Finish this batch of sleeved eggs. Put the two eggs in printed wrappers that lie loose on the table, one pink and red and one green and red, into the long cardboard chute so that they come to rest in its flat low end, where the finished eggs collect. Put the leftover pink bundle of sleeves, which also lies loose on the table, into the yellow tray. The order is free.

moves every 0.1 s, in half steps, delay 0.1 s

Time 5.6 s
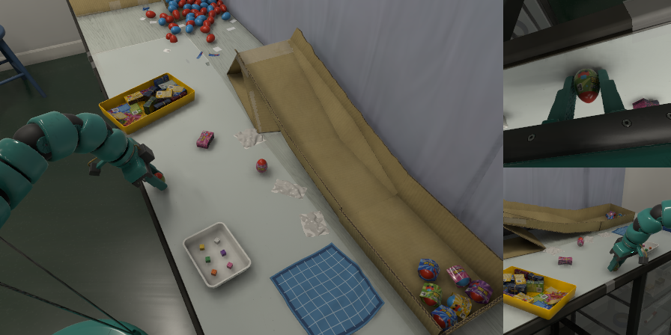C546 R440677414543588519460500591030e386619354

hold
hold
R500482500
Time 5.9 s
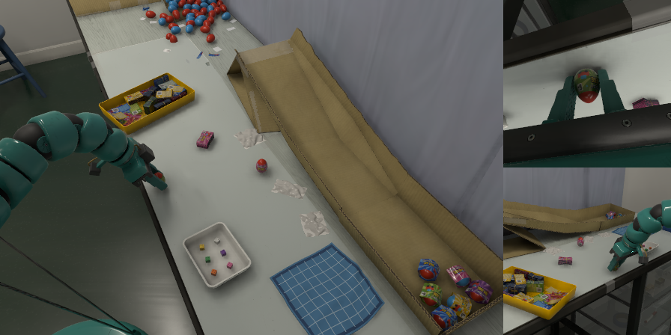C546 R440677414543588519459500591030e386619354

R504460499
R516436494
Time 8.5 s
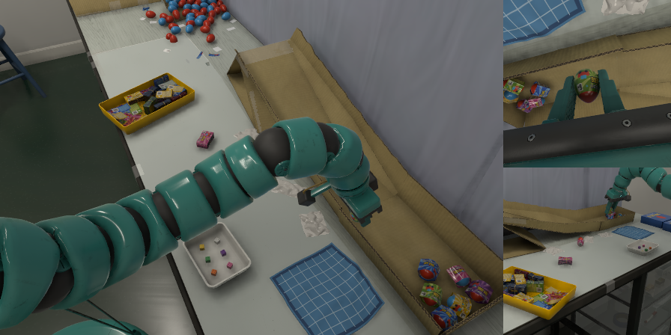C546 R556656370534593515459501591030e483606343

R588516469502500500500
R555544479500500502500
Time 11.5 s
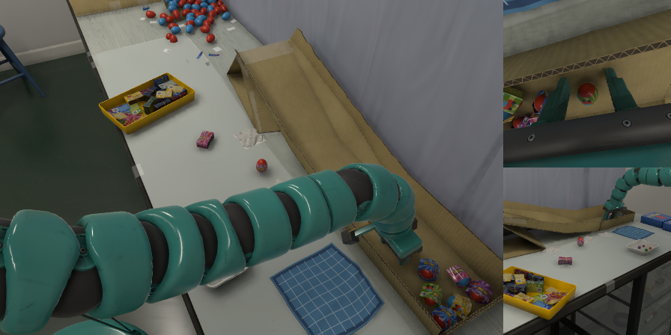C546 R575676363532594514459500591048e506602330

hold
hold
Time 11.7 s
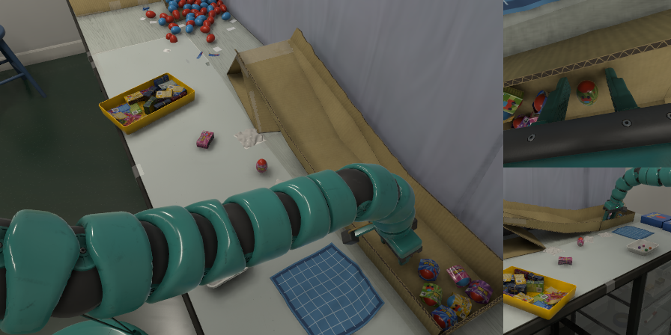C546 R575677363532594514459500591048e506602330

hold
hold
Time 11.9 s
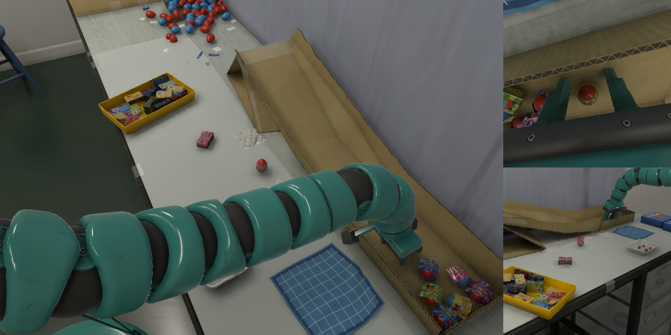C546 R575677363532594514459500591048e506602330

R498478501
R498456501
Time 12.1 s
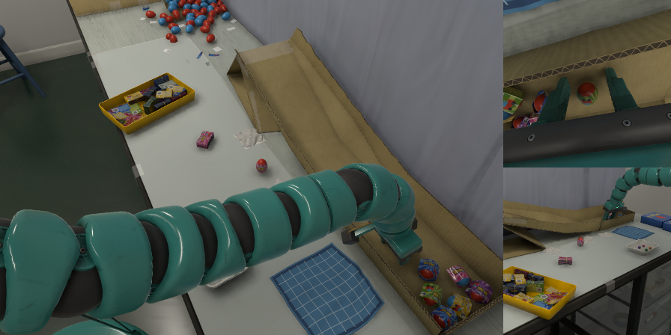C546 R575676363532594514459500591048e506602330

R498432501500504498500
R495418505500508498524
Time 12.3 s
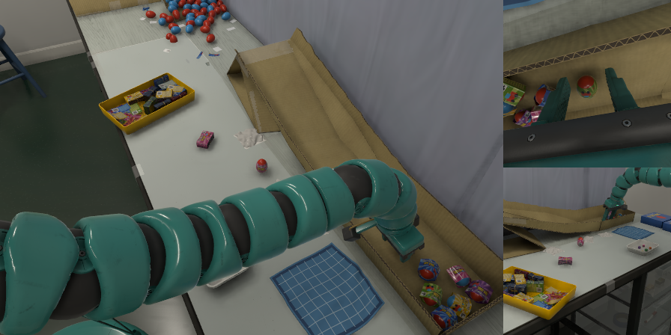C546 R575672363532594514459500591048e504602330

R470422519500510498500
R446438534499514498500
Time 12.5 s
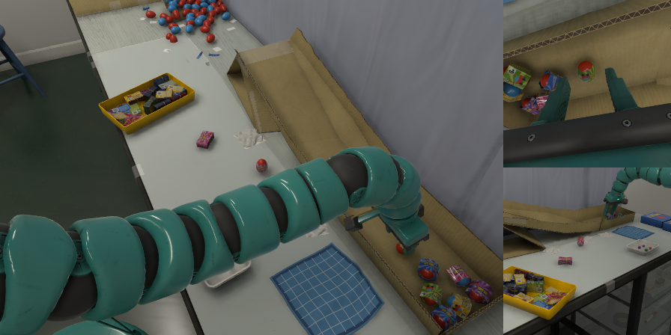C546 R574663363533593514461500592048e502601332

R422468546499516498500
R410492551499514496500
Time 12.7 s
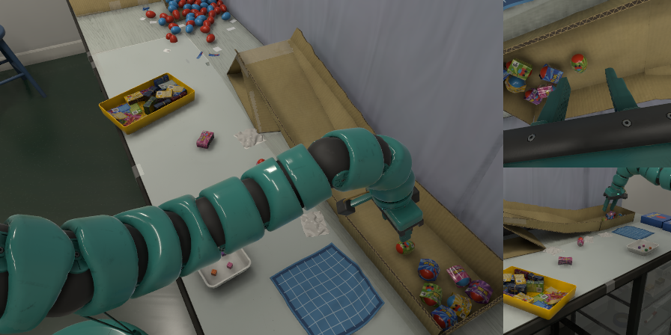C546 R569656366535593513466500594049e495602338

R408504553499514496500
R407506555500516498500
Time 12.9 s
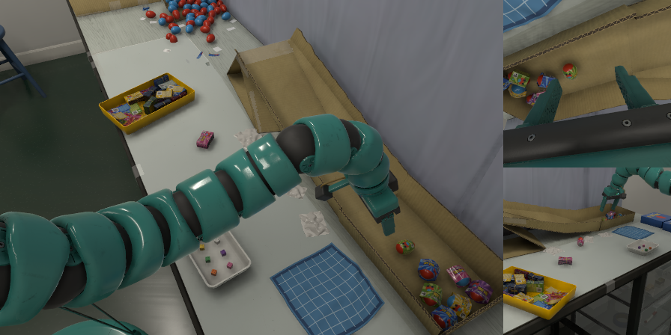C546 R560655371537592511471500596072e485605344

R407508557500516498500
R408508559499514496500
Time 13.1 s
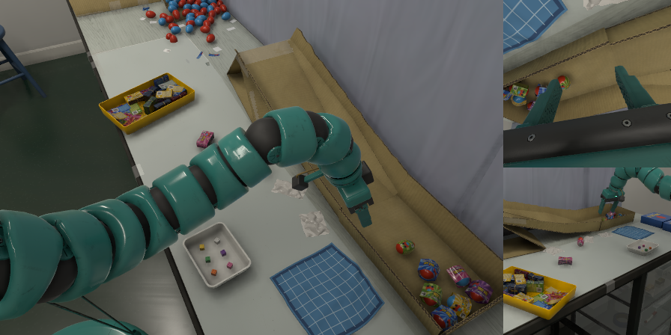C546 R551656377538592509476500597072e476608350

R411506564499514496500
R413508566499514498500
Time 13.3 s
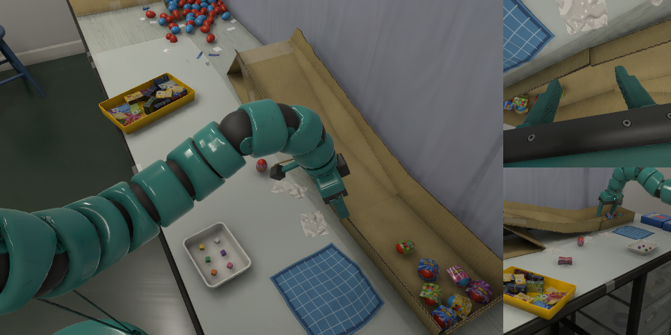C546 R541656383540591508481500598072e466610355

R417506567499514498500
R420506570501516496500
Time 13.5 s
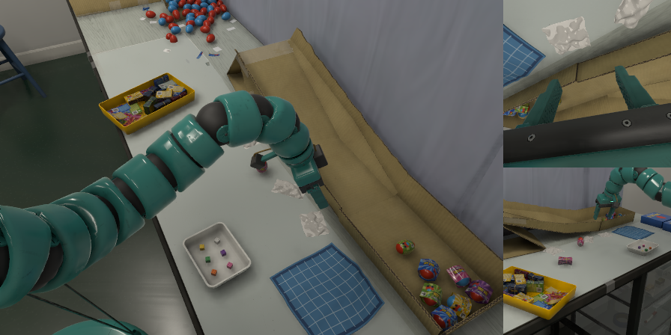C546 R532657390542591505486500599072e458610360

R422506571501516496500
R423506573499514498500
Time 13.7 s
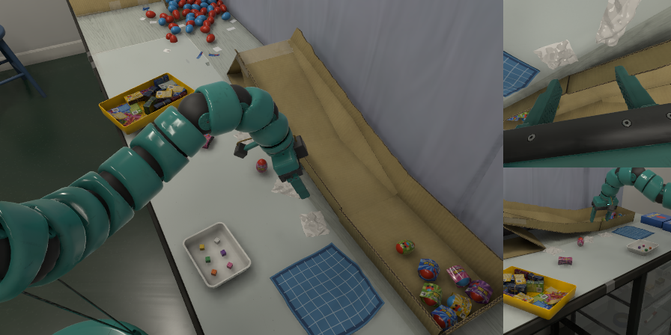C546 R524658398543590503492500600072e451610365

R427504574501514496500
R431504575501514496500
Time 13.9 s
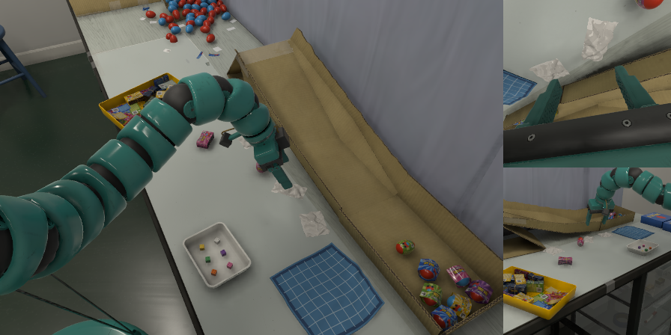C546 R516659406544590500498501600072e446610370

R435504574501512496500
R441502568501512496500
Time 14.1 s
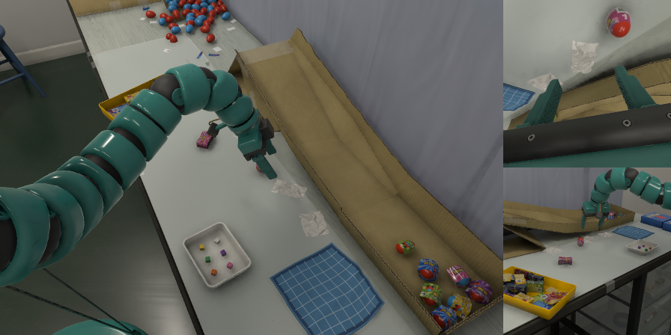C546 R508660414546589498503501600072e442608374

R454504552502508499500
R471500534502506500500
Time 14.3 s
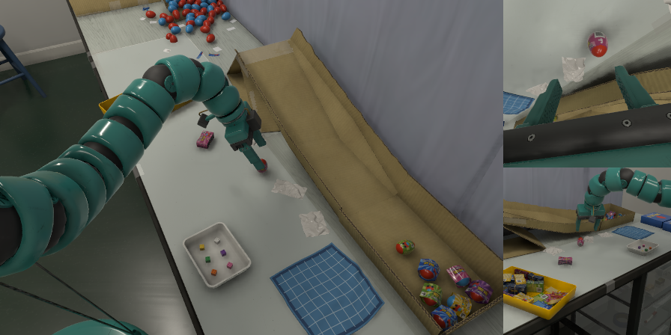C546 R502660422547588496508501600072e440606379

R484500514
R493500504
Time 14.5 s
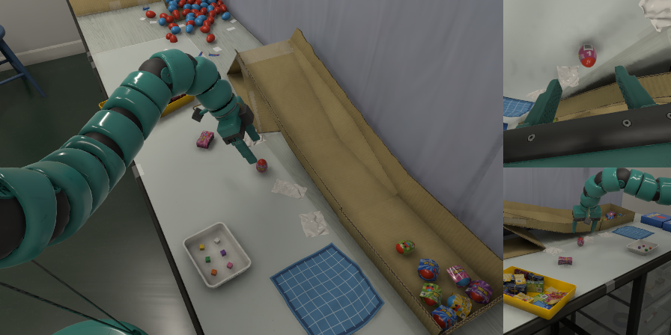C546 R499660426547588495510500599072e440604382

hold
hold
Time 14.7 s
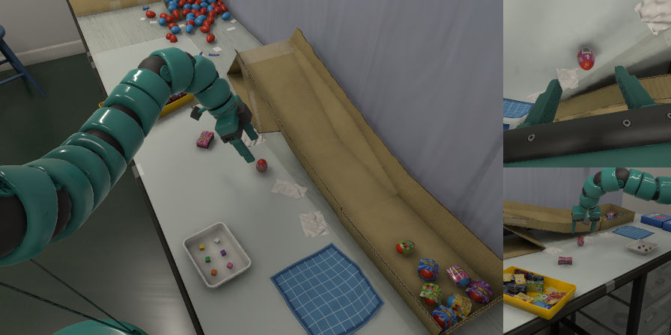C546 R498660426547588495511500599072e440604382

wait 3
R499498498
hold
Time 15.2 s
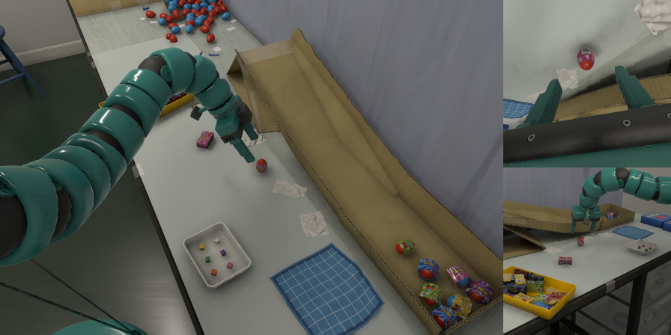C546 R498660426547588495511500599072e440604382

hold
hold
R502512499
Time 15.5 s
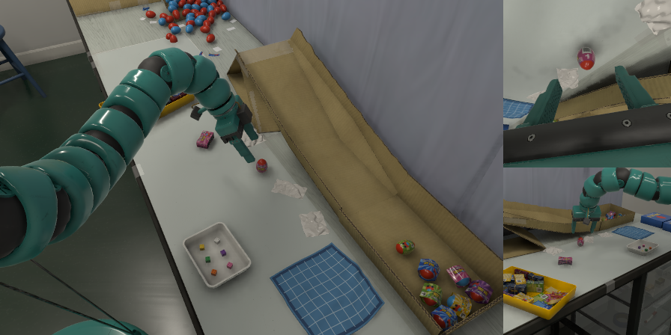C546 R498660426547588495511500599072e440604382

R509524498
R513536497
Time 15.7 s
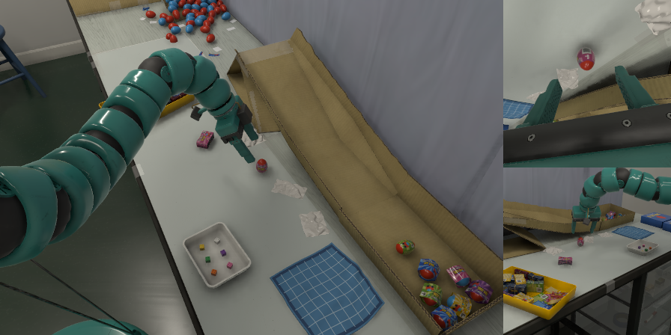C546 R499661426547588495511500599072e441604382

R516542500
R516544500
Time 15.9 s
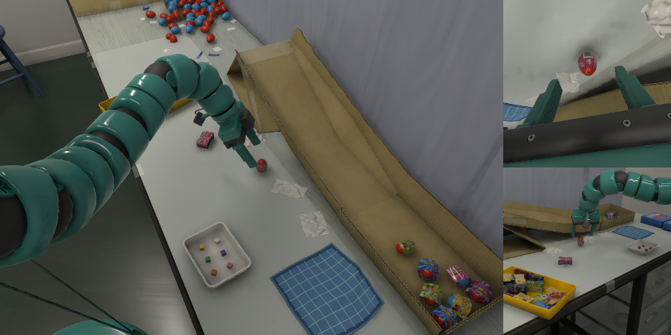C546 R500666426547588494511501599072e443606381

R517542498
R515532500
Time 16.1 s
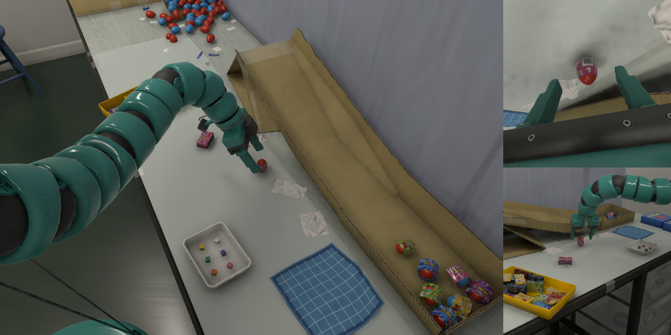C546 R502671426547588494511501599072e446607381

R509524498
R502514499e510498494
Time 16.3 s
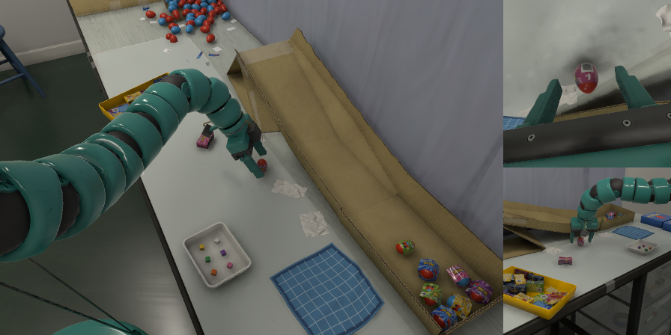C546 R504675426547588495511500599072e448607381

Re507496498
hold
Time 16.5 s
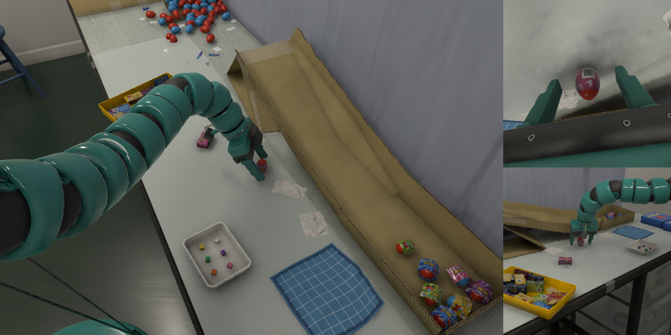C546 R505677425547588495511500599072e449607381

R496498501500500500460
R498498500500500498460
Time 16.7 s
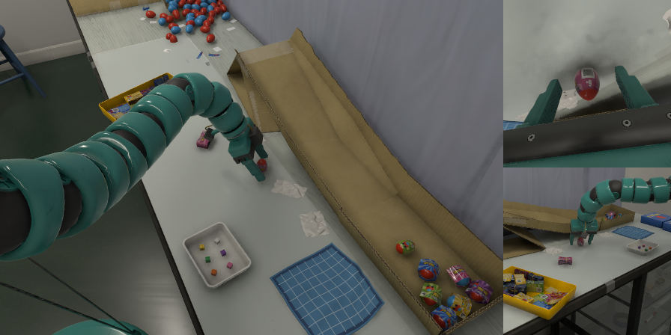C546 R505677425547588495511500599072e450607381

R498498500500500498460
hold
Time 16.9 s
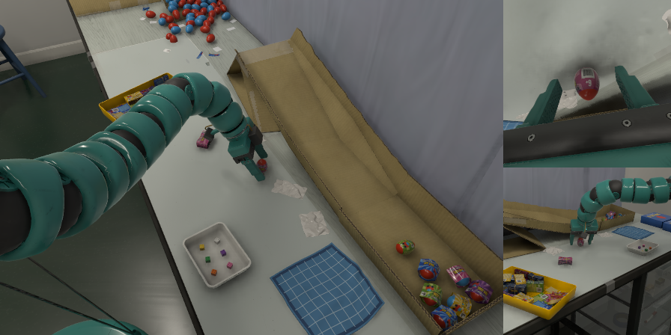C546 R505676425547588495511500599072e449607381

R498498501500500500464
hold
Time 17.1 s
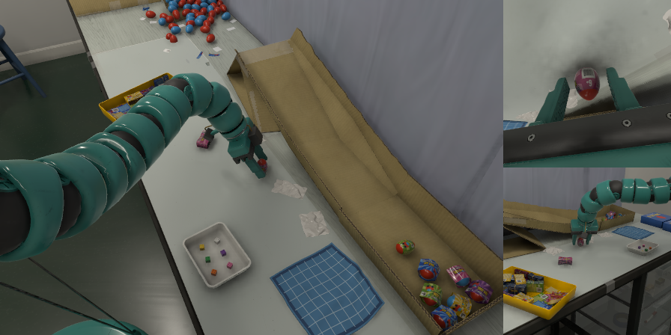C546 R505676425547588495511500599040e449608381

hold
hold
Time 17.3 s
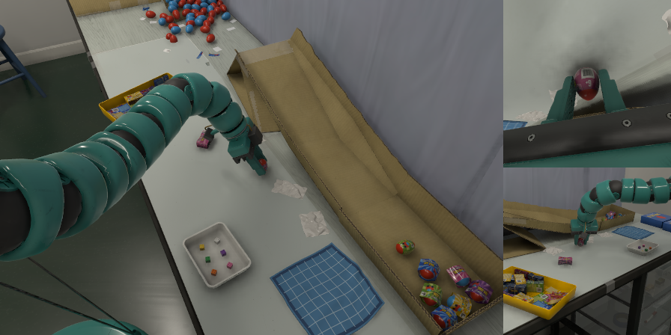C546 R505676426547588495511500599032e449607381

hold
hold
R500478498500498500495
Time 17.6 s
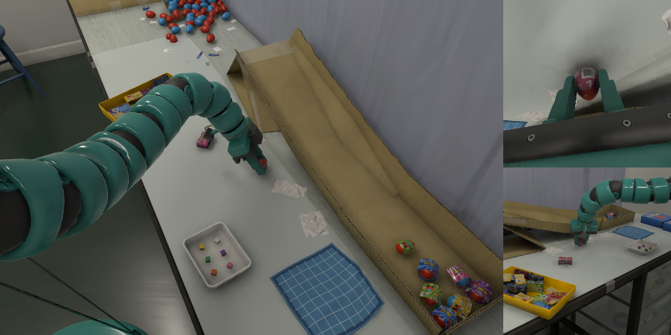C546 R505676426547588495511500599030e449607381

R501456496500496500500
R506430493500492502500
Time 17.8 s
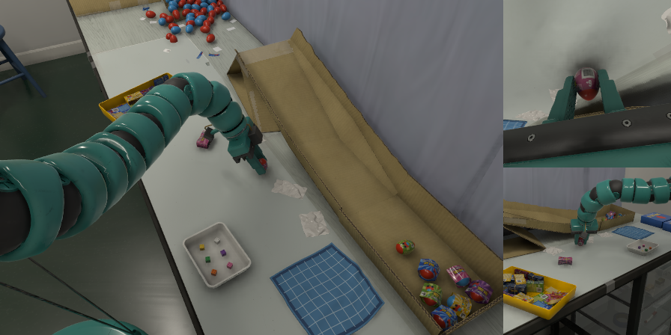C546 R505675426547588495510500599030e449607380

R518414486497488503500
R540412473499486504500
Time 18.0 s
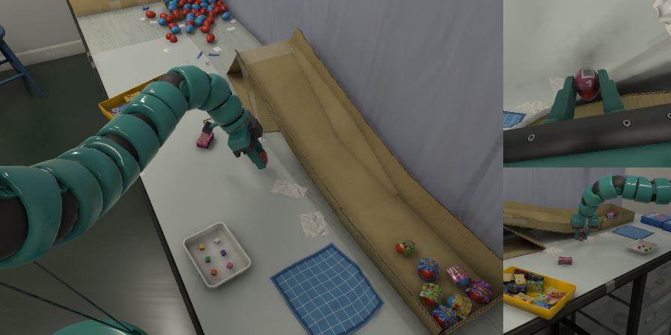C546 R505668425546589497507500600030e447606379

R559428455497484503500
R575454443497484503500
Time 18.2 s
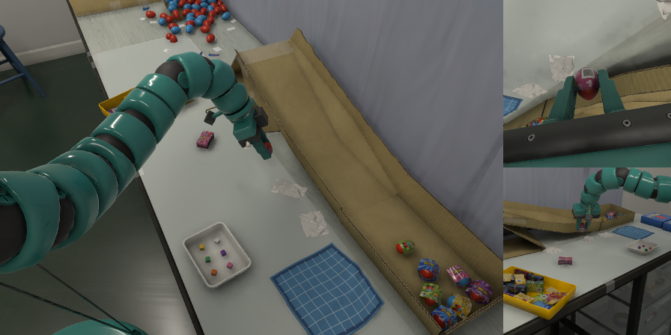C546 R509658423545589500501499600030e447603378

R582476437497484503500
R588486432500484502500
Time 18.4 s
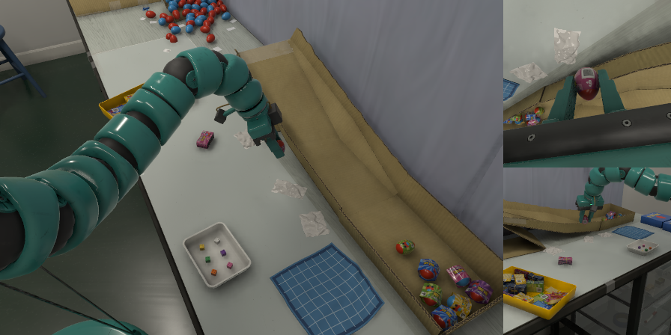C546 R517653417544590502495500600030e451602375

R586488431499484504500
R585488433499482504500
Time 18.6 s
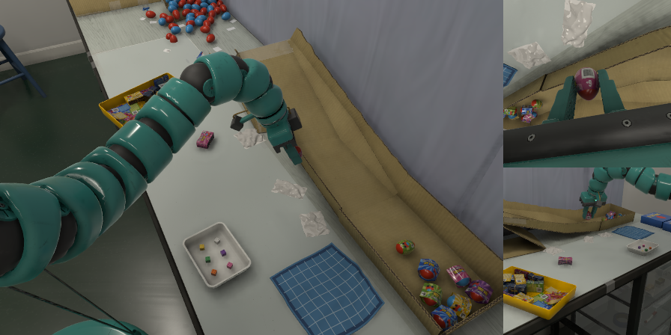C546 R526652410542590504489500599030e458603371

R587488434499482504500
R585490433500484502500
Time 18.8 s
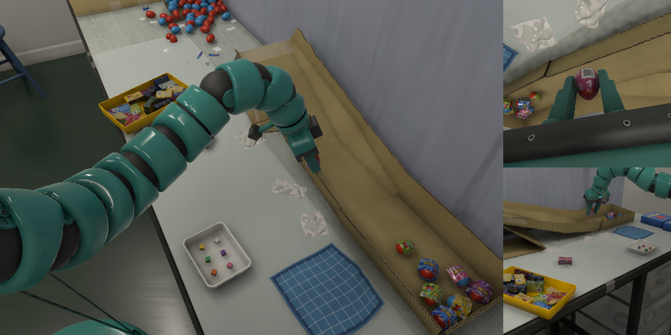C546 R535651402540591507482501598030e465602366

R585490433500484502500
R583490435499484504500e584472439
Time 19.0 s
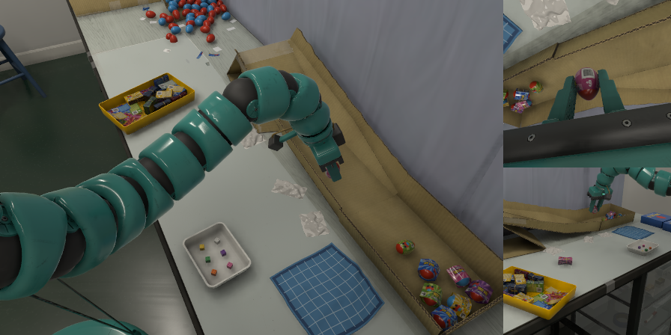C546 R545650395539592509476501597030e474601360

R581494434501482504500
R575516443501482504500
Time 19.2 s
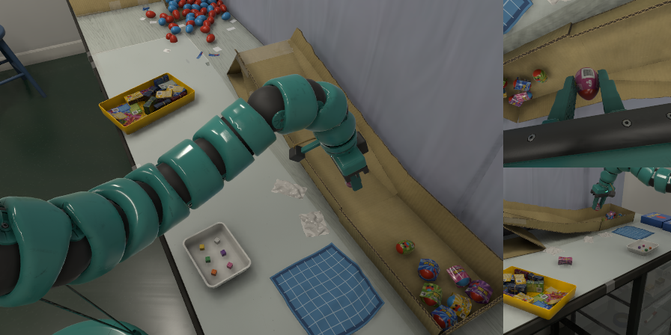C546 R554650387537592510471501596030e483599354

R562546452499484504500
R534572472501484504500
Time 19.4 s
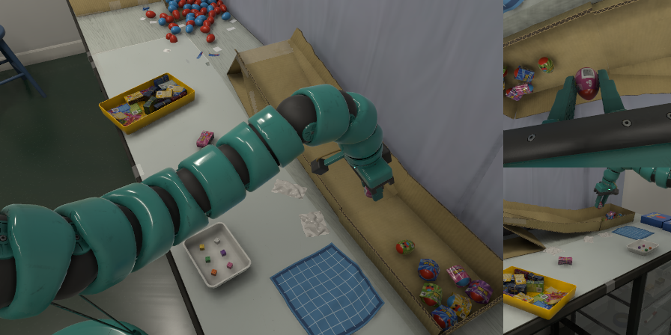C546 R563651381535593513464501593030e492596347

R510582492501484502500
R495576503502490500500
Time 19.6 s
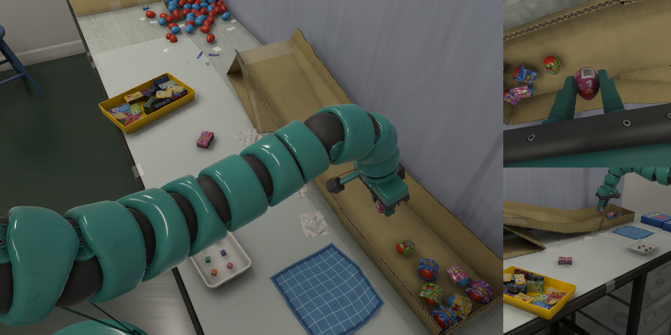C546 R568659377532594514459500591030e499597341

R493562502502496500500
R493546502
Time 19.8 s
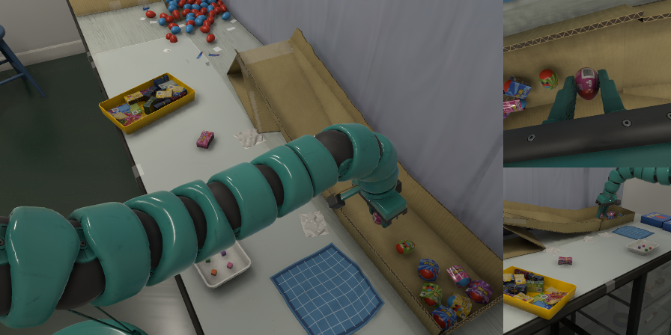C546 R568667377531594516455500589030e501599339

R495534503500498498518
R496520501
